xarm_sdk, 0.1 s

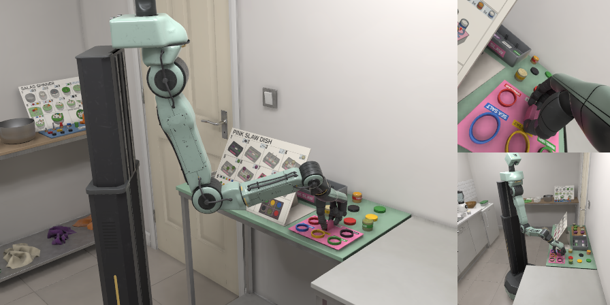R 597 106 39, 2 3 -100, 72 69 3, 33, tips 20 29 148, 31 81 150, 8 81 149, -13 48 77. Base. Camera 312 -1555 891, -3 94 -33, 100 2 -4
arm.set_servo_cartesian([597.2, 106.0, 38.6, 178.0, -0.1, 133.9])
arm.set_gripper_position(243)
arm.move_thumb(19.7, 28.7, 148.3)
arm.move_index(31.1, 80.7, 149.9)
arm.move_middle(8.1, 80.9, 149.4)
arm.move_ring(-13.4, 48.2, 76.5)
base.move(0.0, 0.0, 0.0)

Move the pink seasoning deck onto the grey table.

arm.set_servo_cartesian([597.9, 105.1, 55.7, 178.0, -0.1, 133.7])
arm.set_gripper_position(127)
arm.move_thumb(21.6, 52.6, 142.4)
arm.move_index(28.9, 66.8, 146.8)
arm.move_middle(7.1, 67.8, 145.3)
arm.move_ring(-13.4, 48.2, 73.2)
